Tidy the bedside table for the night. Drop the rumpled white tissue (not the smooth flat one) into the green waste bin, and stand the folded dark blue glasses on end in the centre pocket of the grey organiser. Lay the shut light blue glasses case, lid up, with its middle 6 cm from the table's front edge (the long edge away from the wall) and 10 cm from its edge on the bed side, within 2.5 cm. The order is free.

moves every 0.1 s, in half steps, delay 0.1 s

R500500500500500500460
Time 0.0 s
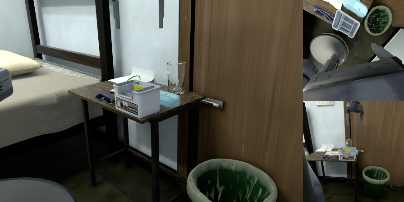C519 R491516447500600500600500499110e420418425

R495500504499498498460
R489500511496496498460
R479502524489490496460
R469508535485484494464
R456510547478480492500
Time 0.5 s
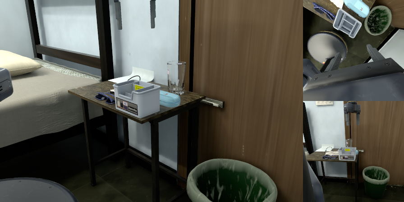C519 R488517451502600495600498504078e418418427

R448510556474474490500
R444510564473472488500
R444512567471472489500
R444512567471472489500
R444510567471472489500
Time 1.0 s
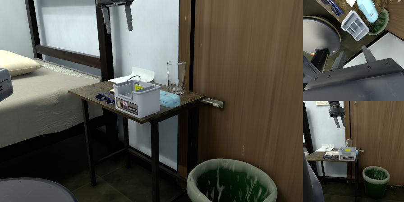C519 R473520467516595472595493530056e410417438

R444510567471472489500
R444510567471470489500
R444510567473470488500
R445510566473472488500
R451508561474476490500
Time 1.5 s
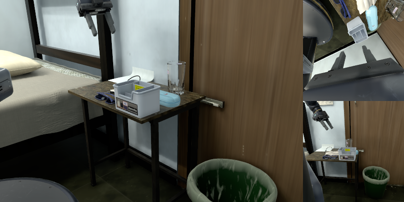C519 R458523486537582455582494557056e403421454

R458506553478478492500
R467506539483484495500
R479504524489490496500
R490500513495494497500
hold
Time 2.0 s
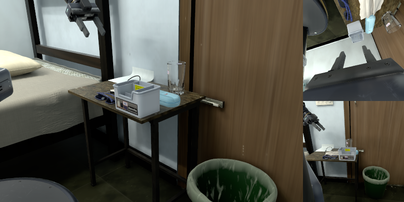C519 R449525498549571449572500569056e397428467

hold
hold
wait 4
R500500497
R500506497e500506500
R500516497e500518500
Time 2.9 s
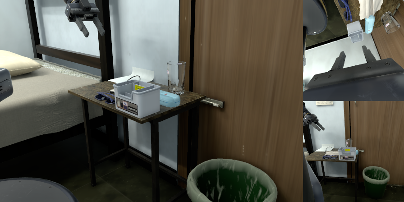C519 R449525498550571450572500570056e397428467

R500528500e500530500
R500538500e501538502
R499548498e501544504
R499548498e502544503
R500540500e500540500
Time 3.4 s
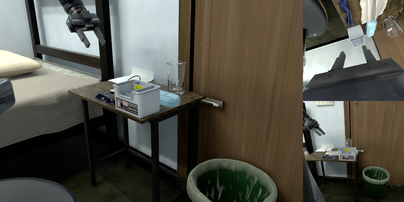C519 R449535497550571449572500570056e397436468

R502536499e500540500
R500538497e500540500
R499540498e500540500
R500538500e500540500
R500538500e500540500
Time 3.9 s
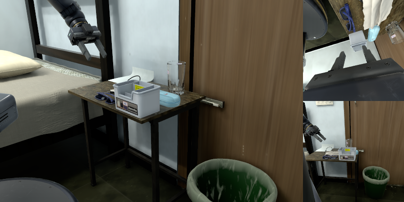C519 R449546498550571450572500570056e397447468

R500540497e500540500
R499536498e499538498
R500538500e500540500
R500540500e500540500
R500540497e500540500
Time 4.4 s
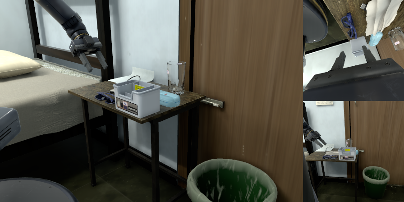C519 R449557498550571450572500570056e397458468

R500536497e499540498
R500538500e500542500
R500538500e500540500
R499530498e499536496
R499516498e498524494
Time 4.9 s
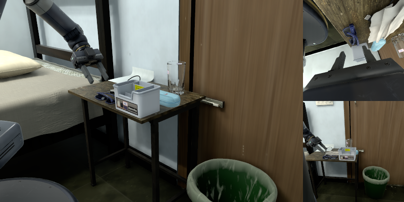C519 R449568497550571450572500570056e397470468

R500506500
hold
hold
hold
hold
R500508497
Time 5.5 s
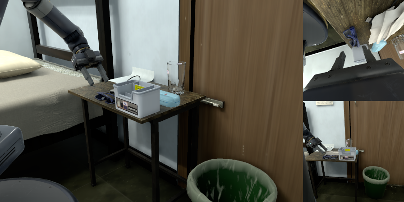C519 R449569498550571450572500570056e397472467

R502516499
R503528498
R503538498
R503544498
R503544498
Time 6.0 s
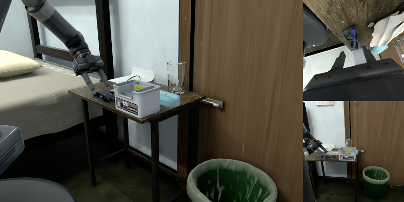C519 R449575497550571449572500570056e398475470

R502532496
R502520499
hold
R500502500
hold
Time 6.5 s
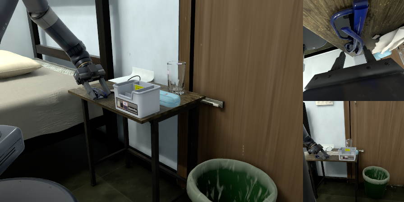C519 R450583497550571449572500570056e400479473

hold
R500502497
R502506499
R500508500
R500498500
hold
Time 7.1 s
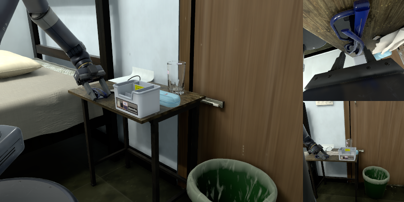C519 R450584497550570449572500570056e400479474

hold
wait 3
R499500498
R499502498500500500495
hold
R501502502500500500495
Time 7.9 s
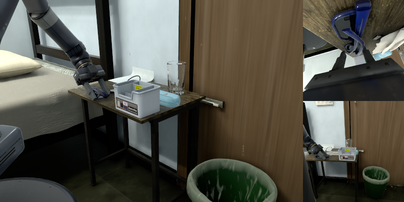C519 R450584497549571449572500570051e400479474

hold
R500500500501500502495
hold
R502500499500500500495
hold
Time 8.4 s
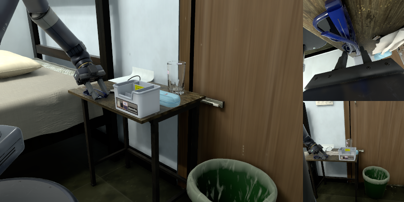C519 R450584497549571449572500570039e400479474

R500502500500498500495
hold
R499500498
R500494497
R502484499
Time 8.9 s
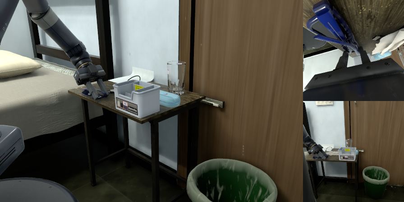C519 R450584497550571449571500570037e400479474

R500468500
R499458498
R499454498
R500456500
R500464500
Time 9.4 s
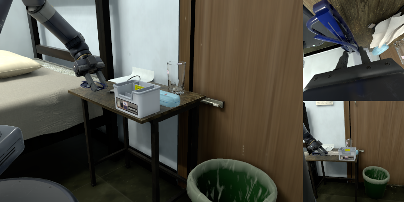C519 R450574497550571450571500570037e398475470

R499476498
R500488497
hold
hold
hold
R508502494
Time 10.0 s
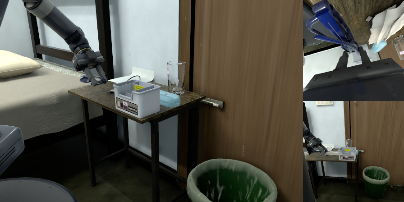C519 R450570497550571450571500570037e397473467

R517508486
R532516472
R546522461
R555530454
R554534452
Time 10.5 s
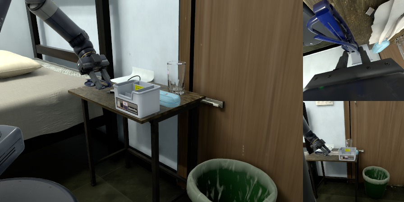C519 R457573491549571449571500570037e401473466

R540536463
R522534480
R507526492
R500516497502500499526
R499508498
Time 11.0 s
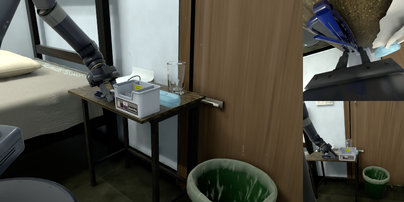C519 R466582484549571450571500570037e408476466

R500502500
hold
hold
hold
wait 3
R492492506
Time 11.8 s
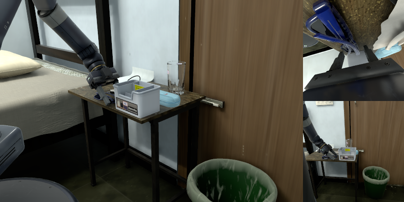C519 R466584484550571450571500570063e409477467

R484486515
R468488530
R455494543
R446496550
R447498549
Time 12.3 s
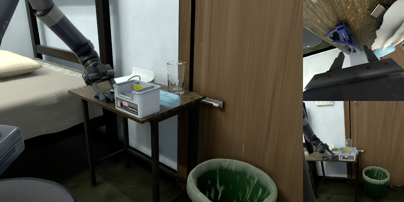C519 R459581490550571450571500570063e405477469

R463500537
R476500521
R487500510
hold
hold
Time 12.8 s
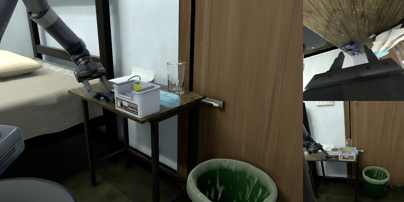C519 R450581499550571450571500570063e399479473

hold
R499504498500498500495
R495508497500494500500
R493508495500492500500
R495506497500492500497
R496504498
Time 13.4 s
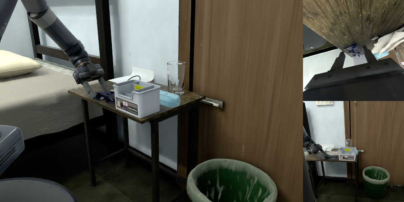C519 R449583498552571452569500573058e399479473

hold
R500500500
R500500500500500500495
hold
R500498500500500500495
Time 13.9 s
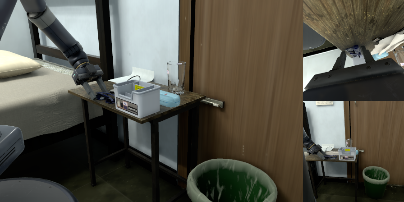C519 R449584498553571452567500574050e398479473

hold
R499500498500500500495
hold
R502500499500500500495
R502498499
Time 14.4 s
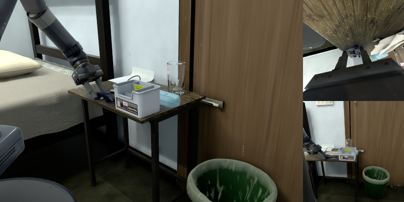C519 R448584498553570452567500574040e398479474

R500498500501500502495
hold
R499500498
hold
R499496498
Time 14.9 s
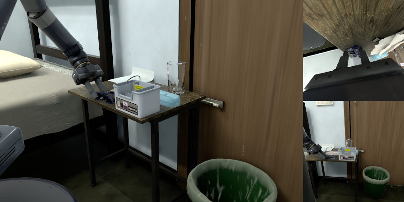C519 R448584498552571453567500574034e399479473

R500488500
R502476499
R502464499
R499456498
R499454498
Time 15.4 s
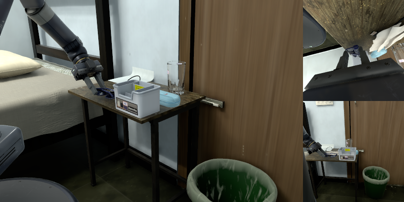C519 R449578498552571453567500574034e398476471

R500460500
R502470499499500498500
R502482499
hold
hold
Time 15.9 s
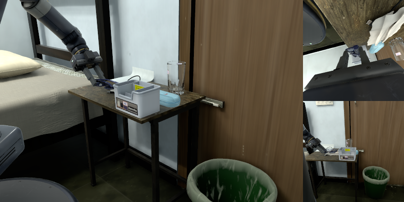C519 R449570498552571452567500574034e396472467

hold
R499494498504502499500
R500486497508506501500
R502474496516512500500
R503464495523516500500
R505454493528520501500
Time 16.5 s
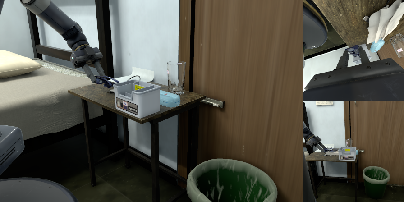C519 R449566498550575456572494569034e396470464

R506448495534524501500
R506444495536526500500
R508442494536526500500
R508444494534526501500
R508446494534526501500
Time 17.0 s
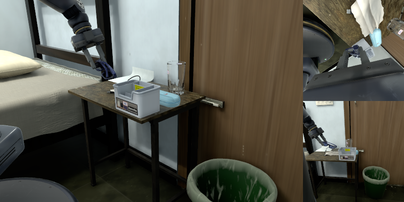C519 R451552497540587471585476546034e394460449

R511450491536526500500
R514456489536526500500
R516460485536526500500
R518464484533524500500
R522468480534524498500
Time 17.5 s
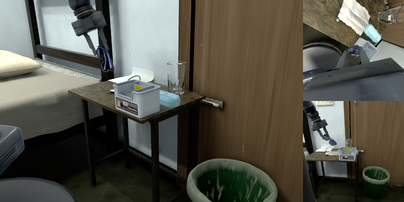C519 R454539494535593492593466514034e390454434

R525474477536526500500
R529478475536526500500
R530484474534526501500
R534488468536526500500
R535492467534524498500
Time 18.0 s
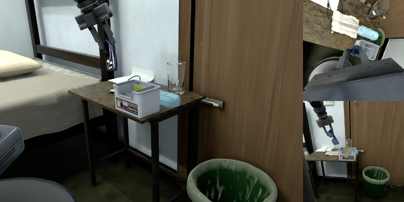C519 R462534487536592515592468479034e385451423

R538496465533524500500
R542500462534526501500
R542502459536526500500
R540502461536526500500
R542502459536526500500
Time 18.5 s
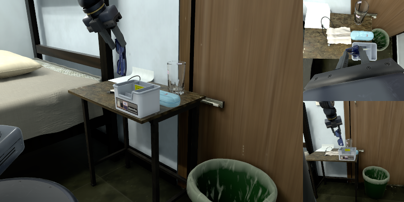C519 R473533477541584535584480449034e383450416

R543502461533526500500
R537500466530522499500
R531500471526518500500
R521500478517514499500
R513498487510508500500
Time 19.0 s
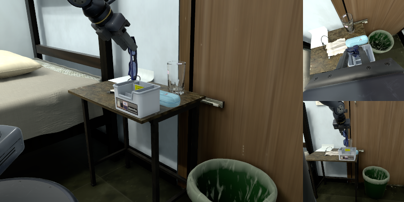C519 R483534468550572548571498430034e384450415

R505498493504504499500
R502500499
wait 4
R498500501
hold
R498500501
